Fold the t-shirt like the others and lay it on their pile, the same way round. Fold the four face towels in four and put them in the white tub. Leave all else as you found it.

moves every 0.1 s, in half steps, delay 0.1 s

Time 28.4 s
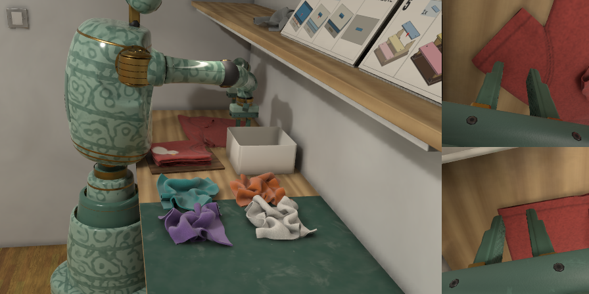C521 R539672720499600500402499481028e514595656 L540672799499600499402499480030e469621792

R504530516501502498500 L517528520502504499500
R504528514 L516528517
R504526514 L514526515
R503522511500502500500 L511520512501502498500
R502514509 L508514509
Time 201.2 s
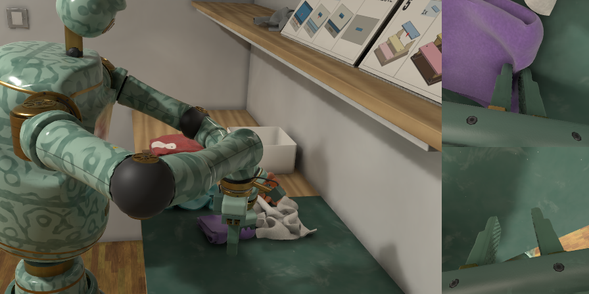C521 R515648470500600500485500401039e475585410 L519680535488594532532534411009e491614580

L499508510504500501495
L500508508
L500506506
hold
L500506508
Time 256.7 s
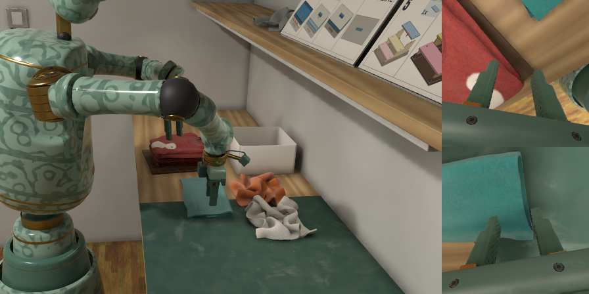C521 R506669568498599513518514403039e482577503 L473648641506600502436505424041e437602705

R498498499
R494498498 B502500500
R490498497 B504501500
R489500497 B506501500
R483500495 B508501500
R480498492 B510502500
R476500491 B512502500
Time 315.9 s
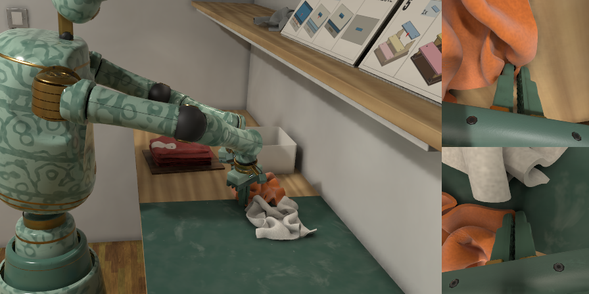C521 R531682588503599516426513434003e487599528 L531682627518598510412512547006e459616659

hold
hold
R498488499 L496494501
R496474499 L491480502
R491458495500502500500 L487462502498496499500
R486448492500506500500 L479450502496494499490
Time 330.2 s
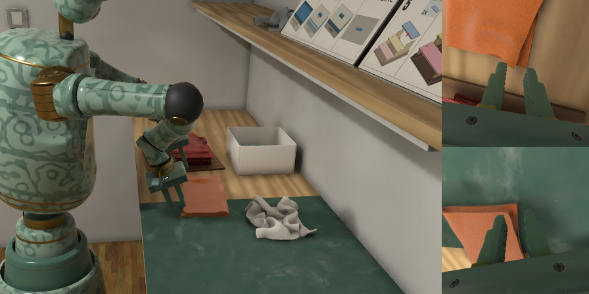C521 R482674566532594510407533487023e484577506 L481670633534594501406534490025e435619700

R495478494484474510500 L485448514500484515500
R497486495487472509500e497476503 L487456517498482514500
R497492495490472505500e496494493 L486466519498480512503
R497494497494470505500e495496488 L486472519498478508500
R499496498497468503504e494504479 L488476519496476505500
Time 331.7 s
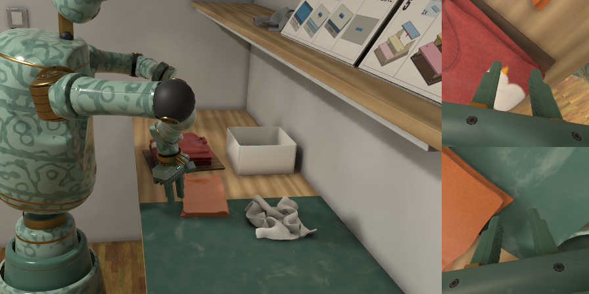C521 R481669564513598513449518416033e480577494 L470649651512599505426512433034e429599713

R497498497499468502500 L485488535496474505500
R496498499497468503504 L485490537496474505500
R499498498497468503500e497500495 L486492540496476505500
R499498498499468502505e495510490 L486492540496476505503
R497498497499468502500 L486492540496474505500
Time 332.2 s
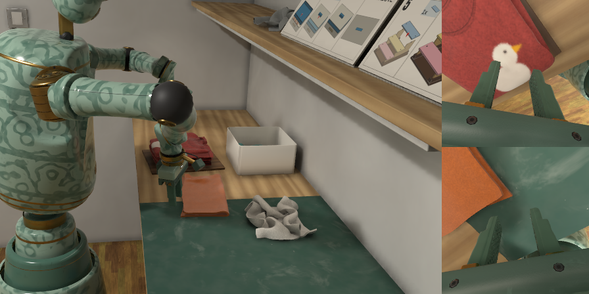C521 R480668563506599515475516404038e478578492 L466647661506600503443506418040e420595718

R497498497498468501500 L485494542496476505500
R498498499498470501500 L487494544496476505500
R498500499499474502500e499506498 L488496540496478505500
R499500498499478502500 L491498531497482503500
R497500497499484502500 L492500520499488504500
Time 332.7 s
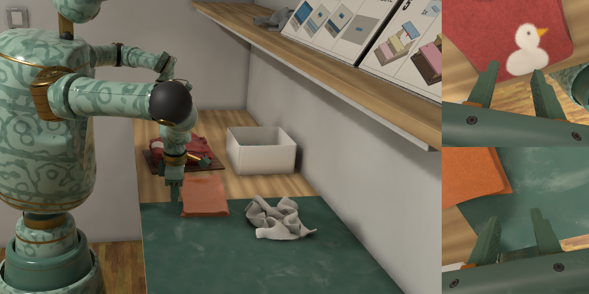C521 R480668563500599514502514401038e478577492 L463645672501600500462501407040e410592722

L494500513499494502500
hold
R500498500500500500500
hold
hold
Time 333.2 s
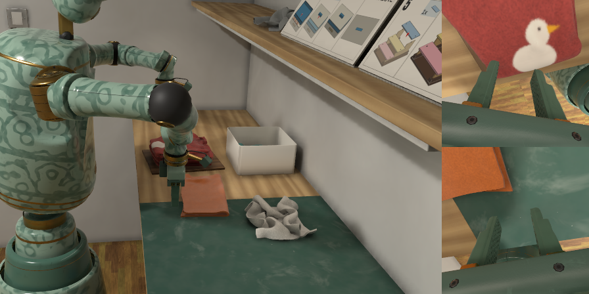C521 R480668562499599514507514401038e478577492 L462645674500600500466500406040e408592723

R498500499
B503501500
B507501500
B512502500
B517503499
B521504499
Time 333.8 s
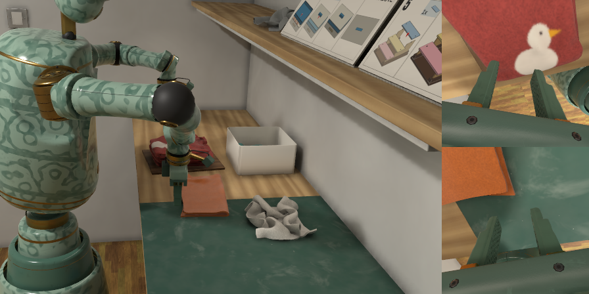C521 R483668564499599514507514401038e483577493 L466645675500600500466500406040e413592724

B523504500
B524504500
B524504499
B523504499
B520504500
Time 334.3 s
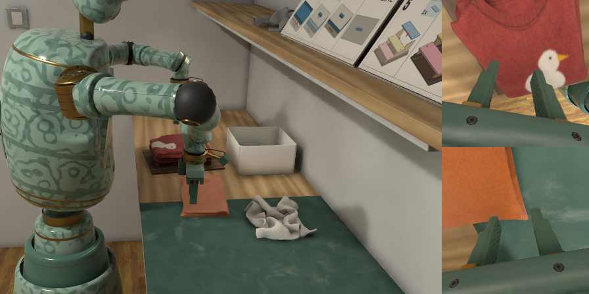C521 R495668568499599514507514401038e495577497 L478645679500600500466500406040e425592729

B516503500
B511502499
hold
hold
hold
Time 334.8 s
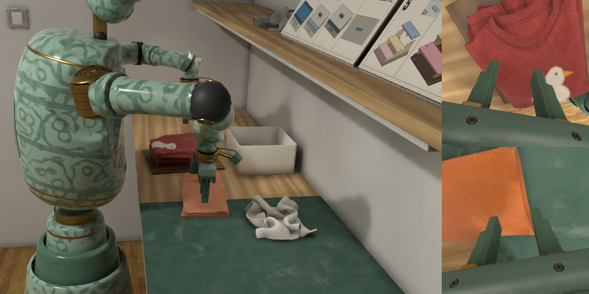C521 R501668570499599514506514401038e499577499 L484645681500600500465500406040e430592730

hold
hold
R500506500
R500512500
R499518502
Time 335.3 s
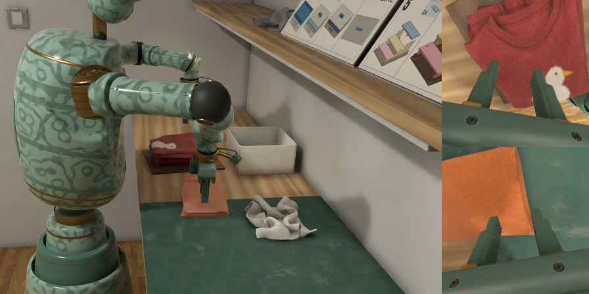C521 R500669570499599514506514401038e499578499 L484645681500600500465500406040e430592730

R499524502500500500503
R499528502
R499530502e503528503
R501528502e501534502
R502524501e500530500
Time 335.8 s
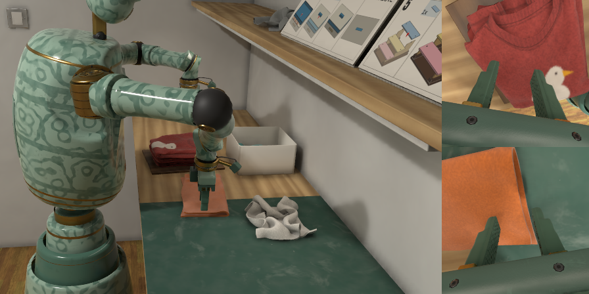C521 R500676570499599514506514401041e500584501 L484645681500600500465500406040e430592730

R502520501e500520500
R500514500
R498508499
hold
R500500500
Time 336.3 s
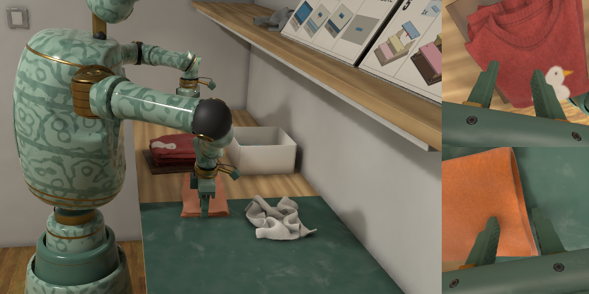C521 R501681570499599514506514401041e500587501 L484645681500600500465500406040e430592730

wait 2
R500500500
R500502500
R500504500
R498504499
R498504499
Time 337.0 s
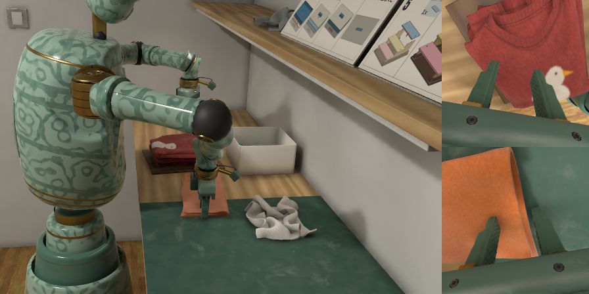C521 R501681570499599514506514401041e501588501 L484645681500600500465500406040e430592730

R498504499
R500506500
R500506500
hold
hold
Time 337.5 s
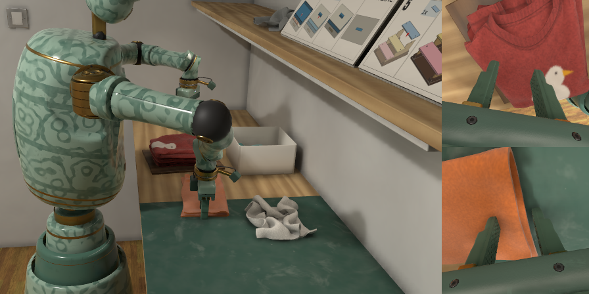C521 R501682570499599514506514401041e501588502 L484645681500600500465500406040e430592730

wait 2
R500504500
R500504500502500499500
R500504500504500499500
R499504502504500501494
R499504504
R498504506502498501491
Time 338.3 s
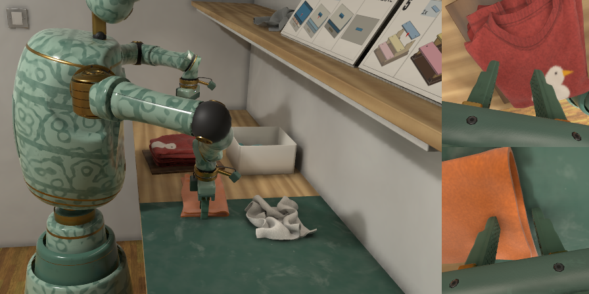C521 R501682571499599515506515401035e500588501 L484645681500600500465500406040e430592730

R498504508502498499500
R498502508504500499493
R499502510
R500502506504500501496
R500502508
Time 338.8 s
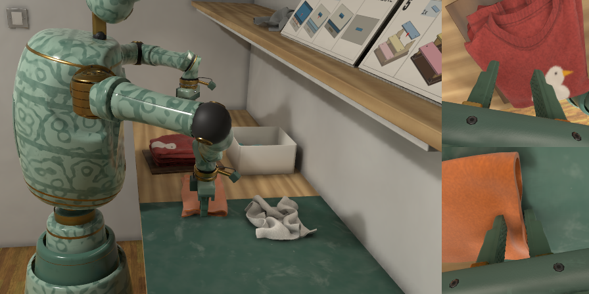C521 R501682572499598517507517402020e500589501 L484645681500600500465500406040e430592730

R500504506504500499494
R500504508504500499500
R498502506506500500496
R500502508506500500500
R500504506506500502496
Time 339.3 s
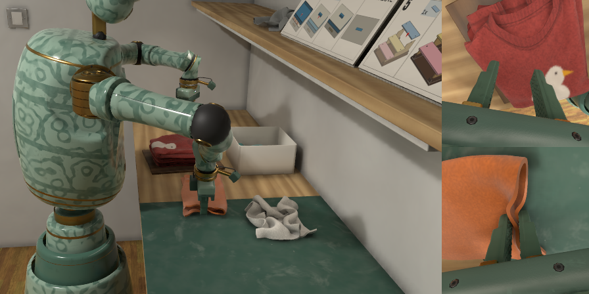C521 R500682574499598522507522403011e500590500 L484645681500600500465500406040e430592730

R499504504504500501500
R499504502
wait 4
R499502502
hold
R499504502
hold
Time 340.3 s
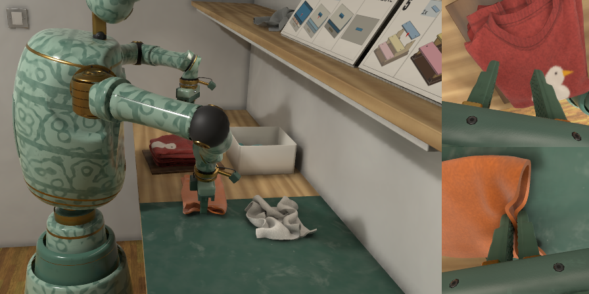C521 R500682574498597524507524403008e499590499 L484645681500600500465500406040e430592730

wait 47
R499490502498500499500
R499476504496500499500
R500464508494500500500
R498458512492500500500
R499454518492498500500
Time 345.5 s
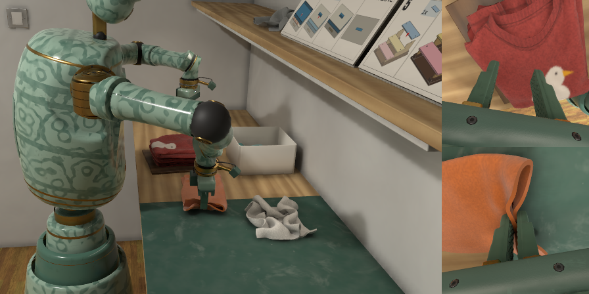C521 R501676575499598520507520402007e501586501 L484645681500600500465500406040e430592730

R499452525492498500500
R497454532490500499500
R497454539490500499500
R498456548490498499500
R498462556490498499500
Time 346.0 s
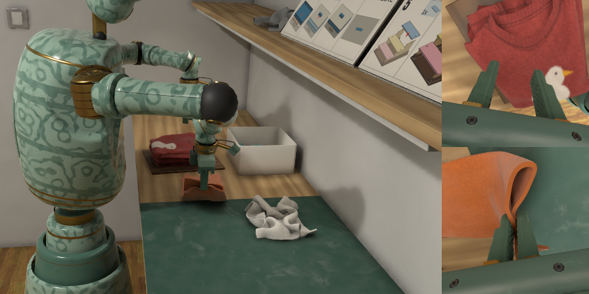C521 R500664584499599512508512401007e505577513 L484645681500600500465500406040e430592730

R498466562488500498500
R496472568488500498500
R498482570490498499500
R497490572490498499500
R497500572490498499500
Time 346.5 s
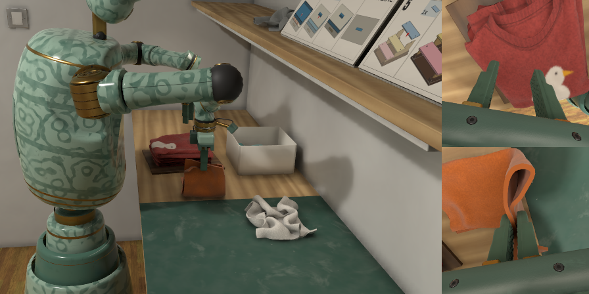C521 R499657601500600502509502400007e508573537 L484645681500600500465500406040e430592730

R496508570488500498500
R497518564488500498500
R499524560490498499500
R499530552492498500500
R497534543492500498500
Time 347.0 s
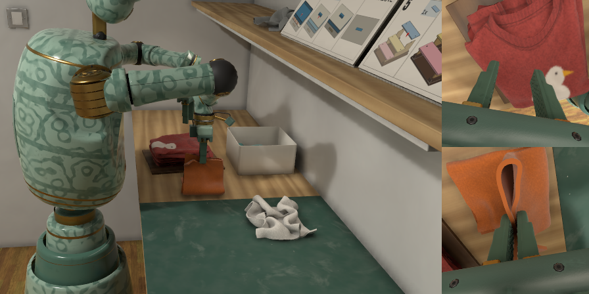C521 R498661619500600491510491401007e505577559 L484645681500600500465500406040e430592730

R498538535490500497500
R498540529490498497500
R500542521492498498500
R500540515494500498500
R500536508494500500500
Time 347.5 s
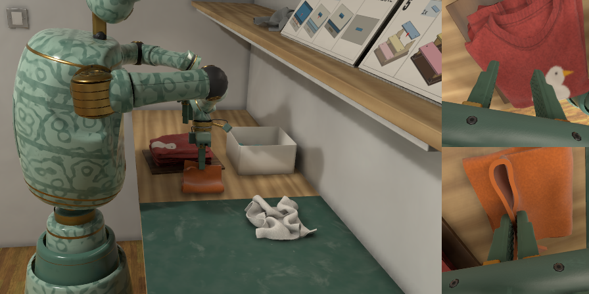C521 R498671627502599483510483402007e500585572 L484645681500600500465500406040e430592730

R499532504494498498500
R500520500
hold
hold
hold
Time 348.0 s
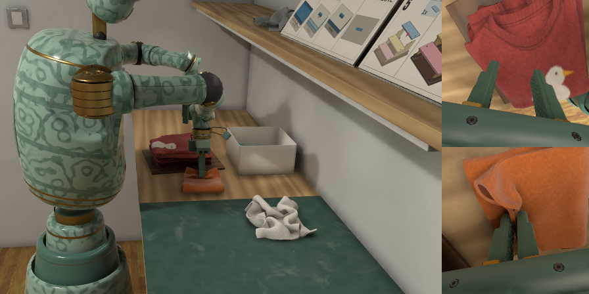C521 R498677628503598480510480403007e498588575 L484645681500600500465500406040e430592730

R498500499498502501508
R498498499498502501518
R497496503502500501500
R496496507508500500500
R489498516516500503500
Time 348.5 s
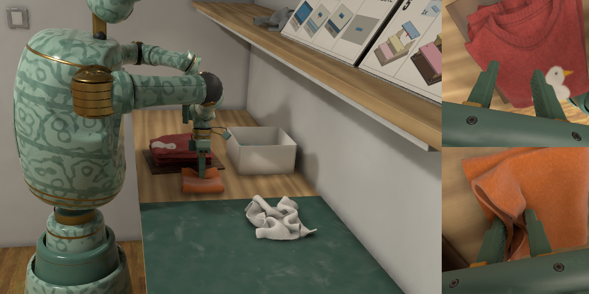C521 R497676629502598481510480402025e498588575 L484645681500600500465500406040e430592730

R483502522520500502500
R479502527522500503500
R479500529520500502500
R479500527514500502500
R480500523508500500500
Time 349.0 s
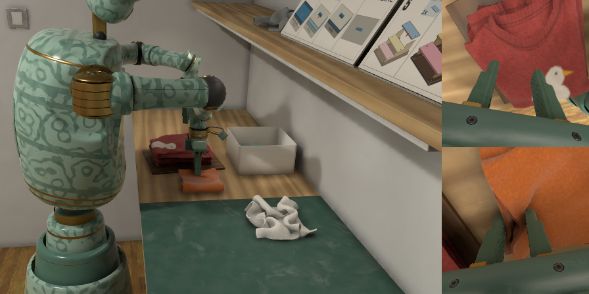C521 R493677635500600497510498401025e500590571 L484645681500600500465500406040e430592730

R485492521
R490484514
R495468503
R500454492
R505442476
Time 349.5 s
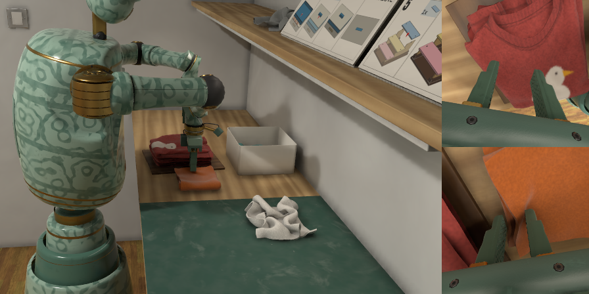C521 R490672638500600500510500401025e500586572 L484645681500600500465500406040e430592730

R503442468
R504462474
hold
hold
hold
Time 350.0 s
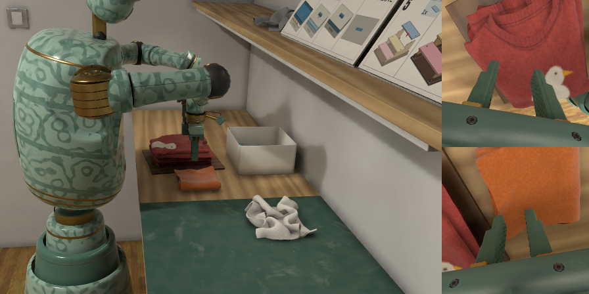C521 R491663633500600500510500401025e502580567 L484645681500600500465500406040e430592730

R501496482500502500500 L501498490500498500500
R505492462500504500500 L501498482500496500500
R511488443500506500500 L505500470500492500500
R513488431500508500503 L505502462500490500500
R515486421500508500500 L508504454500490500500
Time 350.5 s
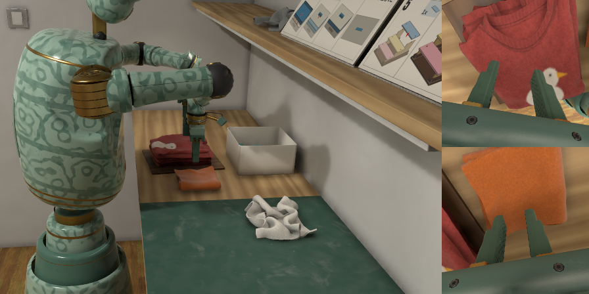C521 R493661624500600500507500400025e506577556 L484646677500600500470500405040e435593729

R515484417498508501500 L509504450500488500500
R515484415498508501500 L508506446500488500500
R516486419500510500500 L509508444500488500500
R515488421500510500500 L509510442500488500500
R515488421498510501503 L509510442498488499500
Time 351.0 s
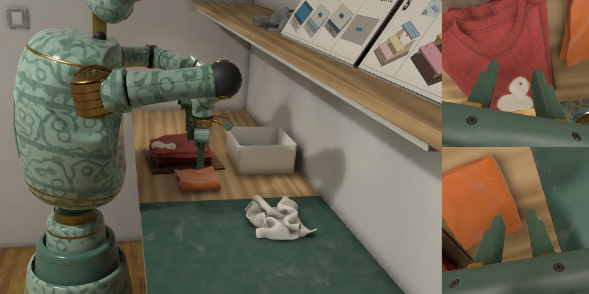C521 R498657603500600501498501400028e508572535 L487647663500600500480500402040e448594722

R515490421498508501500 L510510440498488499500
R516490426498510499500 L510510438501488498500
R516492427500512500500 L511512435504488499500
R518492428500514500500 L513514429506488500500
R517492430500516500500 L516520419509488498500
